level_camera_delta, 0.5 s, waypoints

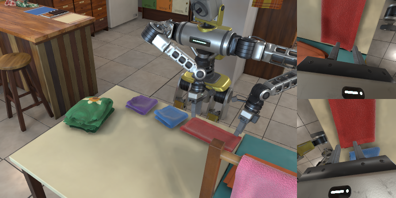R 241 773 1013, -2 97 -25, -61 -21 -76, 40. L 415 775 876, -32 93 -17, 59 34 73, 40. Base. Camera 1659, 0 56 83, 100 -1 0

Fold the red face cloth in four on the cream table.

R484473510501500501494 L499477500503490499511 B500500500
